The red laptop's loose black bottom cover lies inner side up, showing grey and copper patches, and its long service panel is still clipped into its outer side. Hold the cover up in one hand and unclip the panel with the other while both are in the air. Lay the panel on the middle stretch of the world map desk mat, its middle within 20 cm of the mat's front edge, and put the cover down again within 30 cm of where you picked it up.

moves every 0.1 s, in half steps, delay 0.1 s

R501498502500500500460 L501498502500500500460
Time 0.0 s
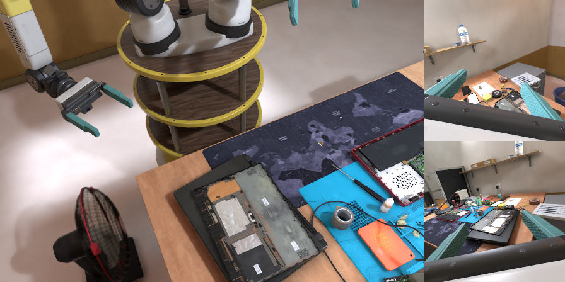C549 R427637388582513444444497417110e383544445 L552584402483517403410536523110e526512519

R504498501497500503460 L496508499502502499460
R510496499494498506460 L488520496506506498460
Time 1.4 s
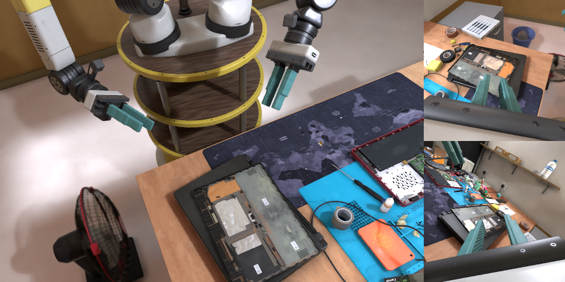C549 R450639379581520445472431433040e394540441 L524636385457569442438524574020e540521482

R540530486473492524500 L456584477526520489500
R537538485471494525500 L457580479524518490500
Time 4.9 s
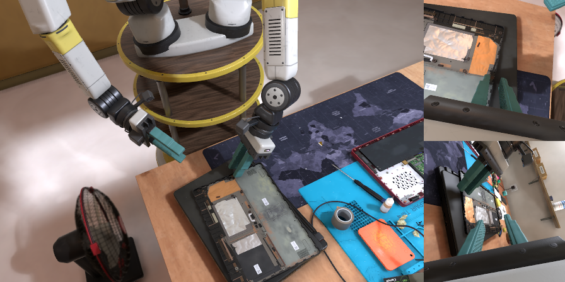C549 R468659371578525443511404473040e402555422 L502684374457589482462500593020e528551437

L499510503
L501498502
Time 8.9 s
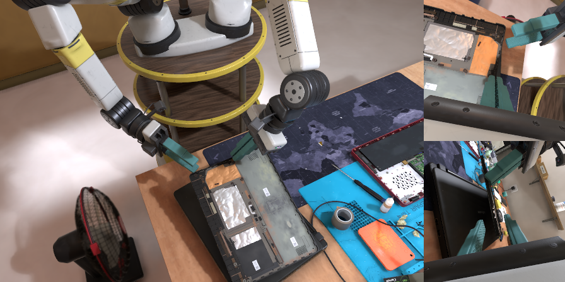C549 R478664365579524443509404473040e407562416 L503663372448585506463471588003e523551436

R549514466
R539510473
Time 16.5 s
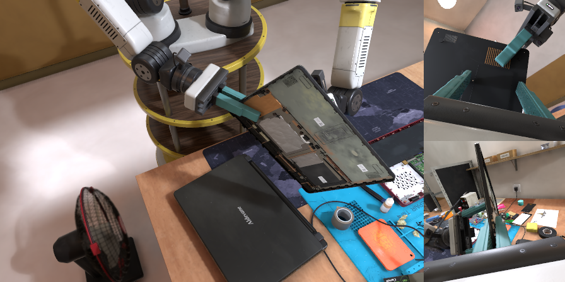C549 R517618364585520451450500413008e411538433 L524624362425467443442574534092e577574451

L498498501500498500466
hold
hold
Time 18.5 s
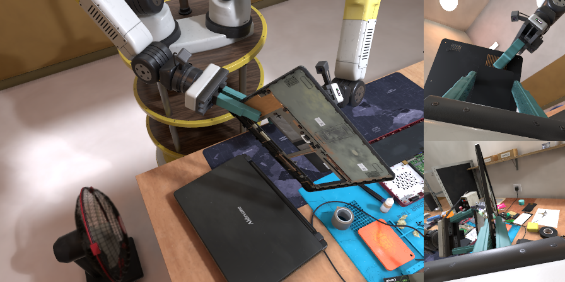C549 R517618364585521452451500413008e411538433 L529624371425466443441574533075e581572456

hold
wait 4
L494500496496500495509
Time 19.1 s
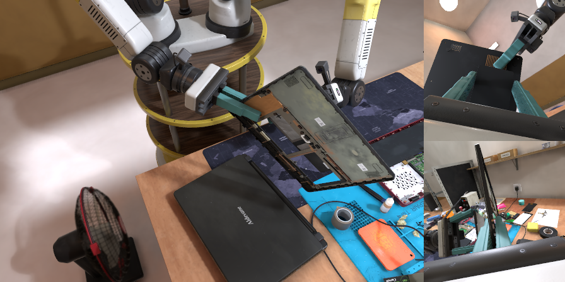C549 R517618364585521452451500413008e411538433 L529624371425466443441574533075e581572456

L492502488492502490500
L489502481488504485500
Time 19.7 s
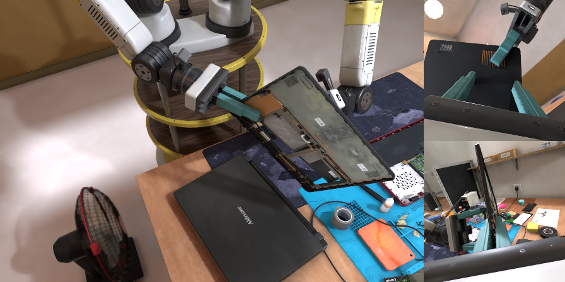C549 R517618364585521452451500413008e411538433 L527625365419471450453584527076e578574451

L489498487496504499500
L491498486496506501500
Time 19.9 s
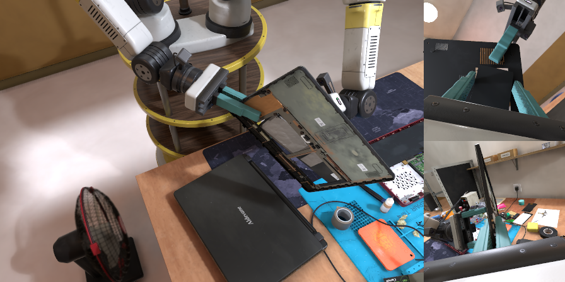C549 R517618364585521452451500413008e411538433 L526626363417472452456586525076e577575450

L491498486496506501500
L489496487496504501500
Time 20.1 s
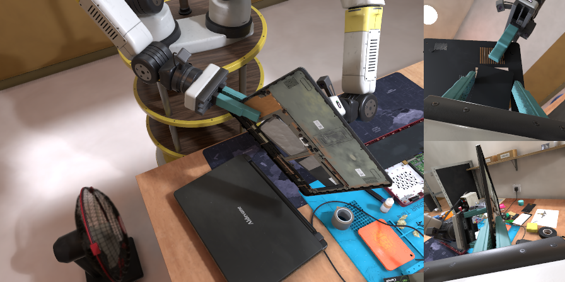C549 R517617364585520452451500413008e411538433 L525626361416471454456586525076e576578448

L490496489498504501500
L490496489498504501500
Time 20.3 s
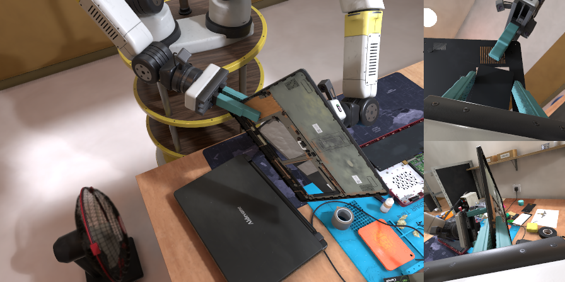C549 R517618364585520451450500413008e411538433 L524626360415470456456586525076e576579447

L490498489497504503500
L492498490
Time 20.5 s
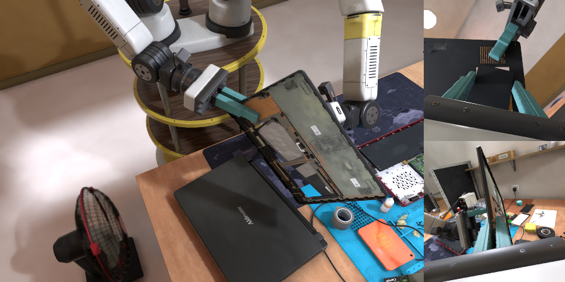C549 R516617363584520450449499414008e412538433 L523626359415469458456586525076e575581446

L494496494500500500500
hold
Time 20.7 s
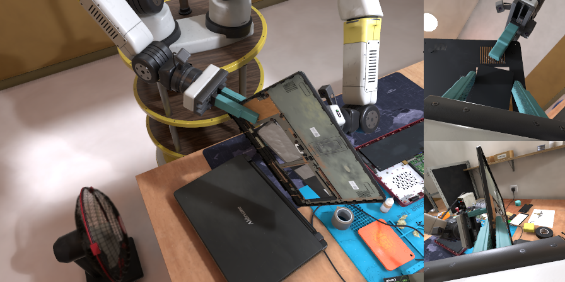C549 R516618363584521449448499414008e412538434 L523626358414467460456586524076e575583445

hold
L502500506506498498490
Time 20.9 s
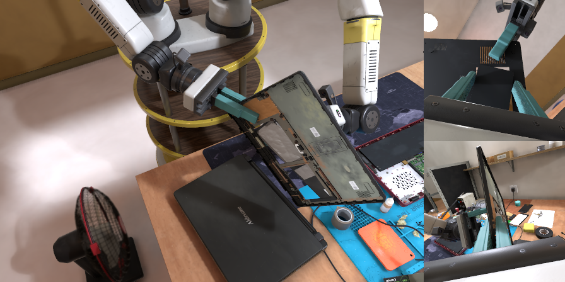C549 R516617363584520449448499415008e412538434 L523626358414468460456586524076e575583445

L508502516508496497500
L519508536514496497500
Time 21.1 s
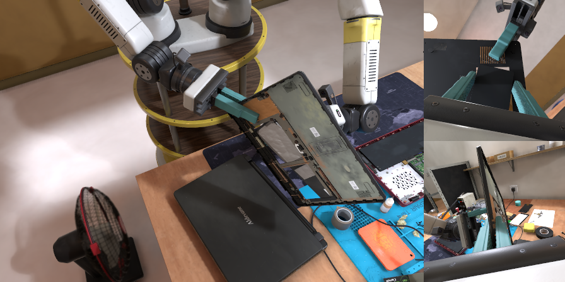C549 R516618363584520450449500414008e412538434 L523626358414468459456586525076e575582445

L529516553520494495500
L535526558527492493500
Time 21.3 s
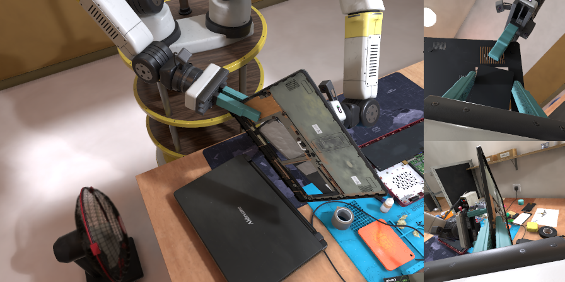C549 R517618364585521452451500413008e411538433 L525627362415471456456585528075e577579448

L533532552531490491500
R494500502496500501500 L526534544533488493500
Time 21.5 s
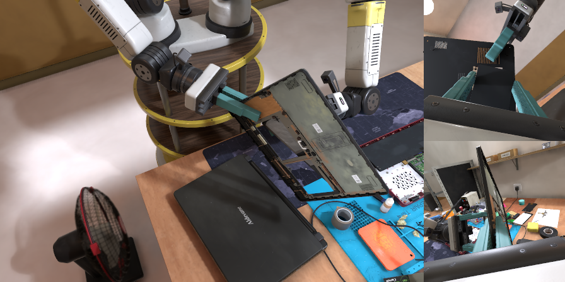C549 R517618364585521452451500413008e411538433 L529630368416478451457583535075e578573453

R489504504491498503500 L521536537533488493500
R481512507485498505500 L520536533535490490500e486458515
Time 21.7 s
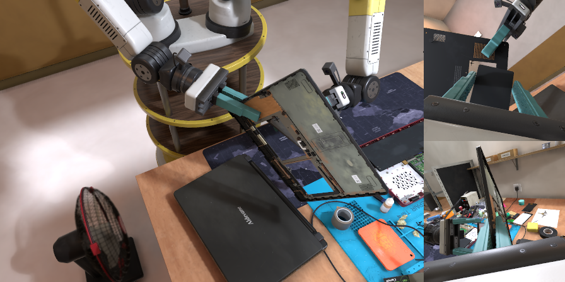C549 R517618364585521452451499413008e411538433 L532634373418487444457579544075e579568457

R473518507478496510500 L519538531535490490500
R467522509473494514500 L517536530535488490500
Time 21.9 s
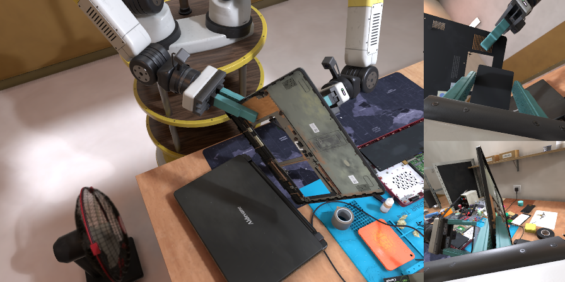C549 R515619365585520452452493412008e411539433 L535638376420497440458574552075e578563459

R463526511469494515500 L516536528533488491500
R462528511467494516500 L516536528533488493500
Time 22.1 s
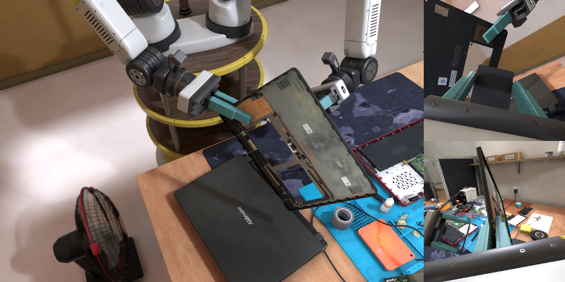C549 R511622366585520452455482413008e410539433 L537642379423507437458568559075e576559461

R462530511467492516500 L516538528535488492500
R462530513467492516500 L518538528535488490500
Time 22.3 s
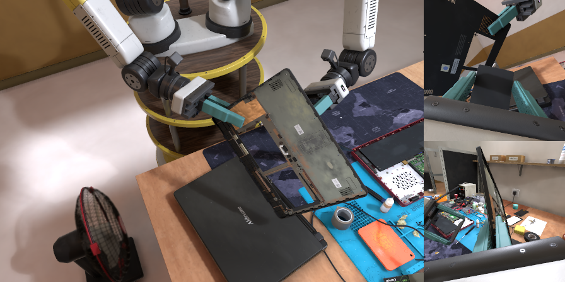C549 R507625367585519451458469415008e410540432 L539646382426517435456562566075e574555462

R460528512467494516500 L516536526535488490500
R462528511467494516500 L516538528533488493500
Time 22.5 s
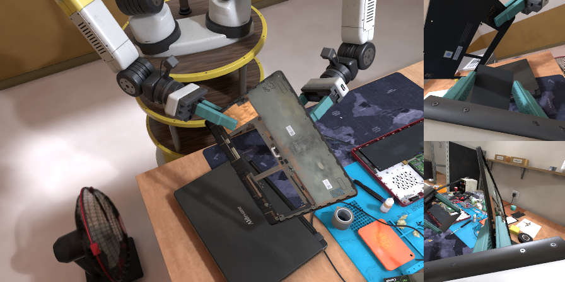C549 R503629368586518452463456418008e408542431 L541651385430529434455554571075e572551464

R462528511467492516500 L517538530533488493500
R462530511467492516500 L516538528535490490500
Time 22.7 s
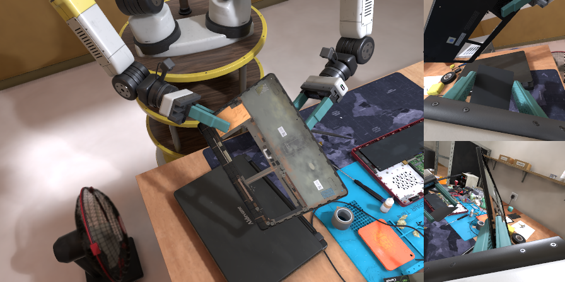C549 R499632369586518452468444424008e407543430 L543655388434539435453545576075e570548464

R462532511467494516500 L517540530535490490500
R462534511469494513500 L517540530535488490500
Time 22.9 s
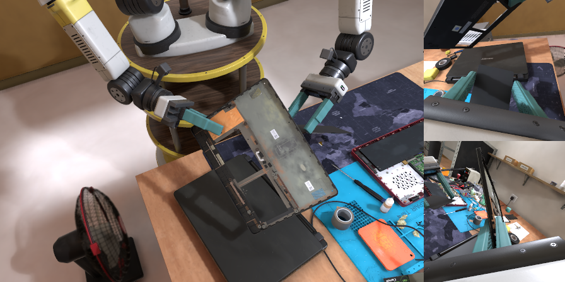C549 R495635370586517452475433430008e405545429 L545659391438549439451537579075e567546464

R462534511467492514500 L517542530535488490500
R462538511467492516500e477534483 L514546529535488492500
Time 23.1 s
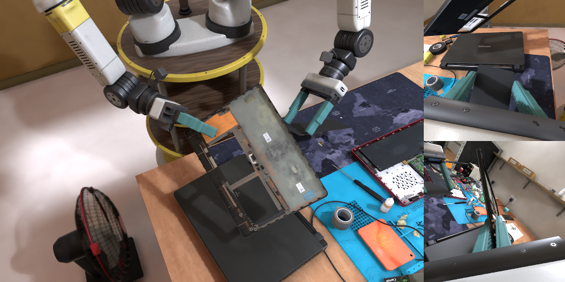C549 R491639371586516452480424439008e404548427 L547664394443559443448528581075e565544464

R463542511467494516500e477538483 L514548529533488493500
R465546510467494516500e478542480 L514552527533488491500
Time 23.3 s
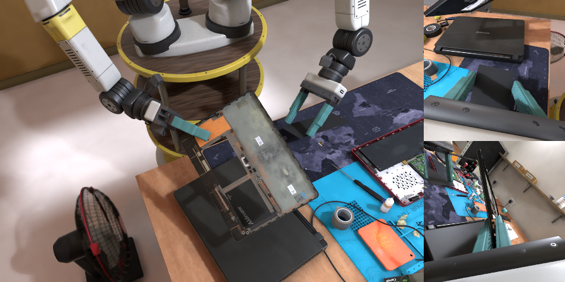C549 R486644372587515453487415448008e401552425 L548669397447568449445519582075e562543462

R463550511467494516500 L513556525531490491500
R465556510469494515500 L509560518525492493500
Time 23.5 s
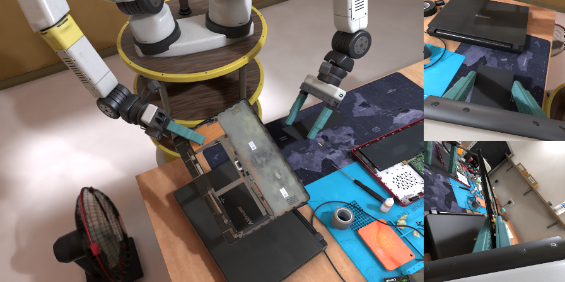C549 R483649373587515453493409459008e399556423 L550675400451575455442510581075e560544460

R472562510473494514500 L506558511517494494500
R477564508477494512500 L502546506511496496500
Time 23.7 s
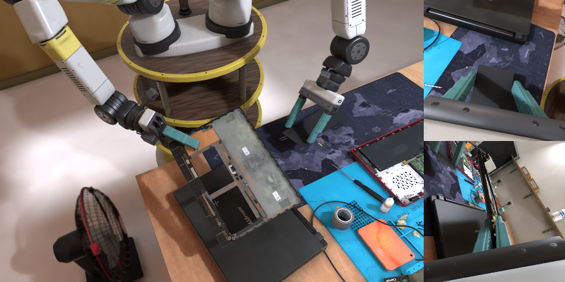C549 R479655374587514453500405470008e396562421 L551682402454580462440504580075e559546456

R481560507482496509500 L499530504508498497500
R487544507487498505500 L499514503
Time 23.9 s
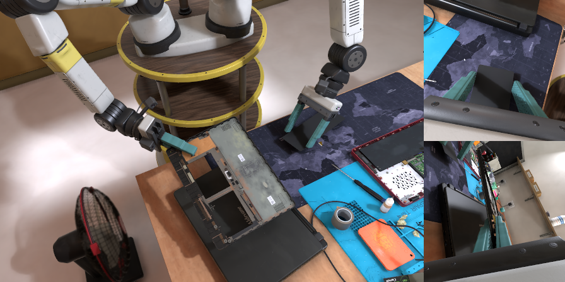C549 R476662375588514454505402479008e395568418 L551687403456583465438501579075e559549452

R493528505491498503500
R497512503
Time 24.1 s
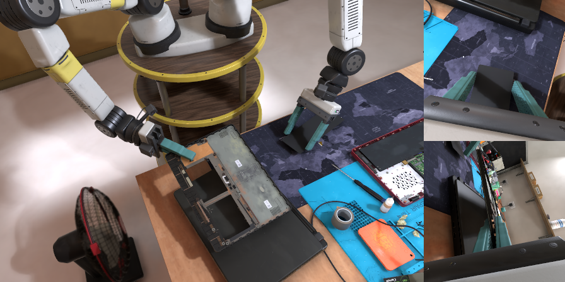C549 R475668375588514454507402484008e393574416 L551689403457584466438500579075e559551451

hold
hold
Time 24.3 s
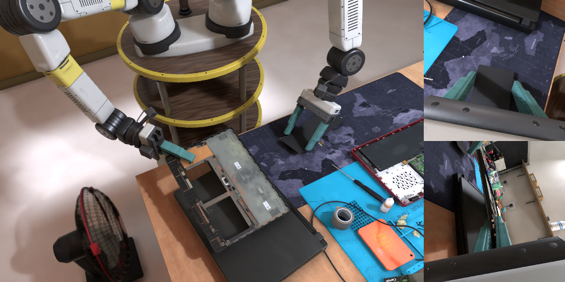C549 R474670375588514455509401486008e393575415 L551689403457584466438500579075e559551451

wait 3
L503498501
R502498499
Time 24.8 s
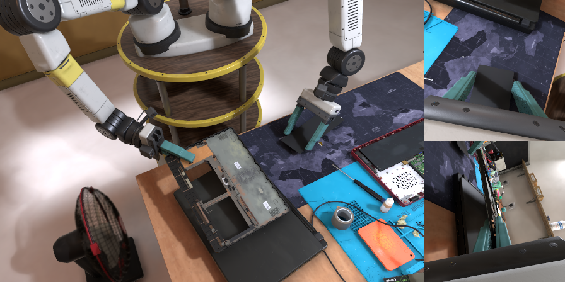C549 R474670375588514455509401486008e393575415 L551689403457583466438500579075e559551451

hold
R501498502
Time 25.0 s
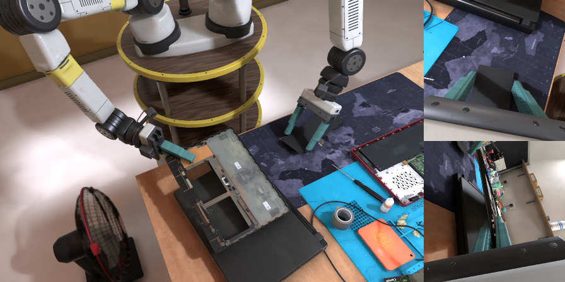C549 R474670375588514455509401486008e393575415 L552689403457583466438500579075e559551451

hold
hold
L499504503
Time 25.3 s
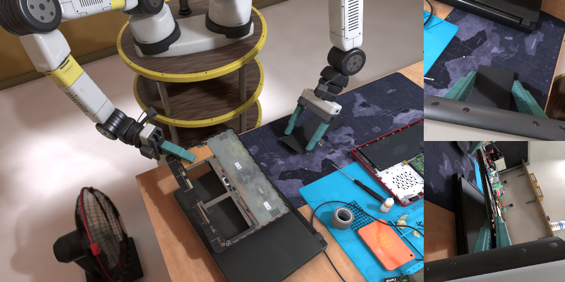C549 R475670375588514455509401486008e393575415 L552689403457583466438500579075e559551451

L499508503
L500508500
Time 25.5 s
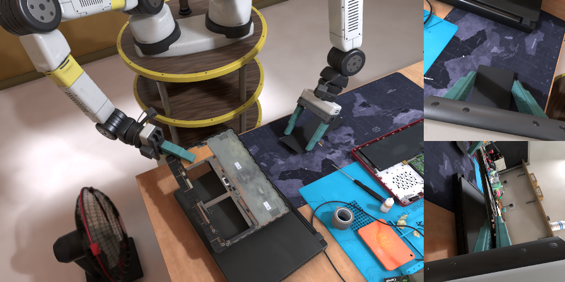C549 R474670375588514455509401486008e393575415 L551690403457583466438500579075e559551451

L500508500
L499510503
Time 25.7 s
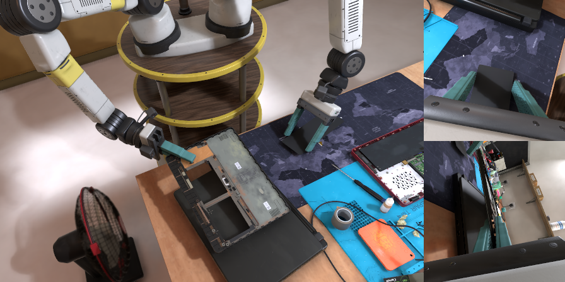C549 R475670375588514455509401486008e393575415 L552691403457583466438500579075e559552451

L499510503
L501508502
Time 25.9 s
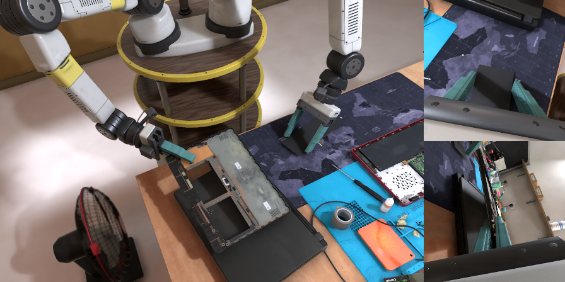C549 R474670375588514455509401486008e393575415 L551692403457584466438500579075e560553450

L501508502
L501508502
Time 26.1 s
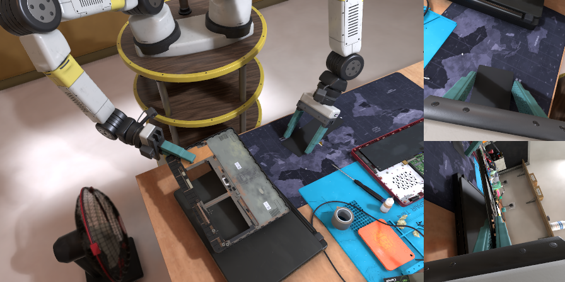C549 R475670375588514455509401486008e393575415 L551693403457584466438500579075e560554450

L501498502
hold
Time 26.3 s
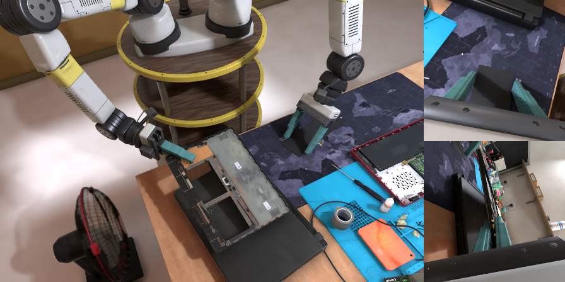C549 R474670375588514455509401486008e393575415 L551693403456583466438500579075e560554450

hold
hold
hold
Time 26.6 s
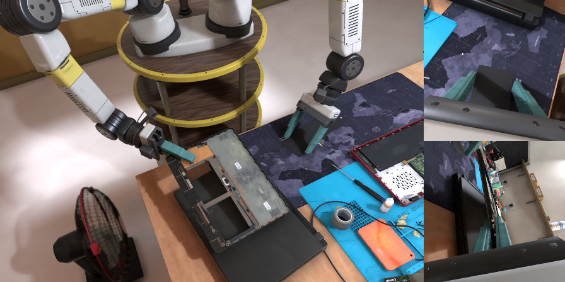C549 R475670375588514455509401486008e393575415 L552693403457583466438500579075e560554450

hold
L501498502500500500518
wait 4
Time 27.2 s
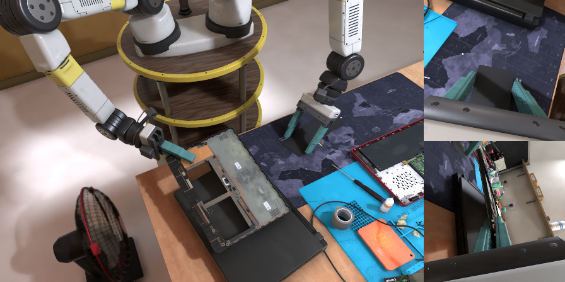C549 R475670375588514455509401486008e393575415 L552693403457583466438500579082e560554450

hold
L499496503
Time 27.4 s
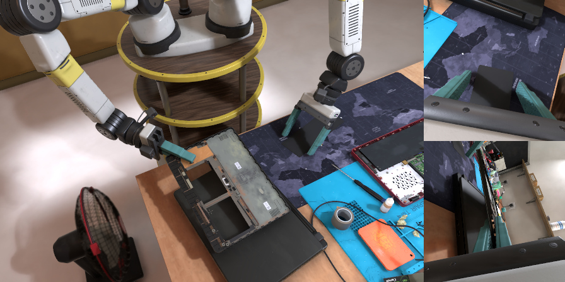C549 R475670375588514455509401486008e393575415 L552693403457583466438500579093e560554450

L499488503
R501500502 L501474504
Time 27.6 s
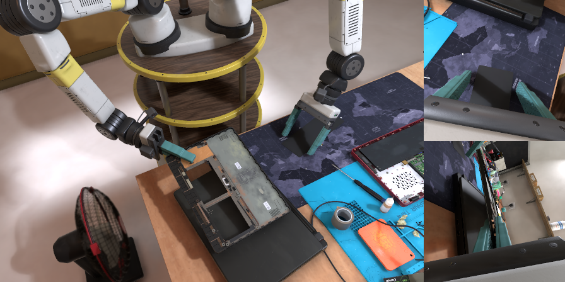C549 R475670375588514455509401486008e393575415 L552692403457583466438500579093e560553450

R499504503 L504456505
R499510503 L508438510
